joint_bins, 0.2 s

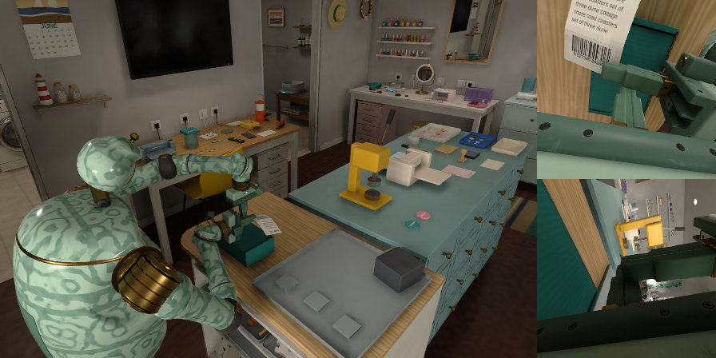R joints 43 4 -61 103 -17 -93 2, 572 7 147, 100 -5 -7, 7 -1 100, 0. L joints 103 10 -86 72 131 -119 12, 548 29 162, 2 3 -100, -100 1 -2, 0. Torso joints 297. Base. Camera -107 -844 844, 60 67 -44, 73 -68 -3

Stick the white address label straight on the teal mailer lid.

129 135 134 131 132 132 128 0 128 130 127 130 129 126 128 0 128 128 128 128
